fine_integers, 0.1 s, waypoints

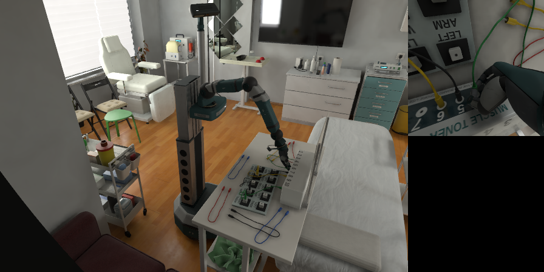R 696 -188 904, 63 -61 -48, -2 61 -79, 1, tips 20 36 106, 19 59 107, 6 45 63. Base. Camera 770 -1611 1915, -37 79 -49, 91 41 -3
69614,-18807,90385,-4154,22518,-10983,63,1999,3641,10583,1870,5921,10749,633,4486,6288,0,0,0

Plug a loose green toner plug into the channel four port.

70465,-19045,90574,-4138,22585,-11032,99,2022,5582,9336,2179,4176,9733,636,4404,6330,16,-1,1
